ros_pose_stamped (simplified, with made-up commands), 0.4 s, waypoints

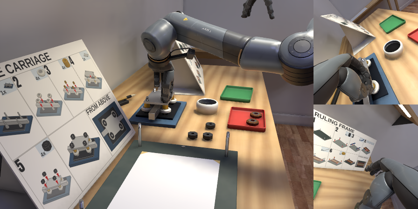R 527 -146 294, 0 0 -100, 100 0 0, 96, tips 17 -13 122, 29 106 123, 6 107 125, -18 107 121. L 531 415 80, 0 0 -100, -59 80 0, 18, tips 18 -31 123, 25 -64 124, 6 -66 123, -14 -42 57. Camera -95 1139 395, 64 -69 -34, -74 -68 0
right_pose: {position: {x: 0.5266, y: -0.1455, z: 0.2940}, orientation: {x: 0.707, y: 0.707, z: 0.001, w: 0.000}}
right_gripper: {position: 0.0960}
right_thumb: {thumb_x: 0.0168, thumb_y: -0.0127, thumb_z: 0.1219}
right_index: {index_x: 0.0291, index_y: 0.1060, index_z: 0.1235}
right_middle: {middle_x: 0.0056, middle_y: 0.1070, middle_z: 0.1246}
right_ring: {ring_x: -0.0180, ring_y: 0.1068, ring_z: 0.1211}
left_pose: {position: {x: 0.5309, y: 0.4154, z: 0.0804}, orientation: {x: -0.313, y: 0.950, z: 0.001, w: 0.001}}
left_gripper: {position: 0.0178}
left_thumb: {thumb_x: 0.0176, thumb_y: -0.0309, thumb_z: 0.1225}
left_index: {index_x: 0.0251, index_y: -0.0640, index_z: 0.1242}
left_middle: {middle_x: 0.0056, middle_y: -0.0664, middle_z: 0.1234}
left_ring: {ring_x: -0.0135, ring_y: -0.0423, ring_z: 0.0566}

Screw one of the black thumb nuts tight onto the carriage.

right_pose: {position: {x: 0.5285, y: -0.1440, z: 0.2933}, orientation: {x: 0.707, y: 0.707, z: 0.000, w: 0.000}}
left_pose: {position: {x: 0.5323, y: 0.4184, z: 0.0742}, orientation: {x: -0.207, y: 0.978, z: 0.006, w: -0.002}}
left_gripper: {position: 0.0030}
left_thumb: {thumb_x: 0.0189, thumb_y: -0.0537, thumb_z: 0.1143}
left_index: {index_x: 0.0241, index_y: -0.0532, index_z: 0.1209}
left_middle: {middle_x: 0.0056, middle_y: -0.0564, middle_z: 0.1205}
left_ring: {ring_x: -0.0133, ring_y: -0.0420, ring_z: 0.0567}
